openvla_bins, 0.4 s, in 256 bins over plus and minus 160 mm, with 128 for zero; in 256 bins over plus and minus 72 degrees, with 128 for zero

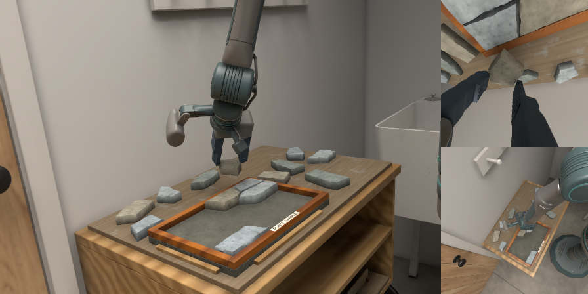R -3 26 1002, -11 61 79, -98 6 -18, 48. Base. Camera 397, -9 -96 -27

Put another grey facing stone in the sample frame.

107 150 72 131 160 138 110 128 128 128
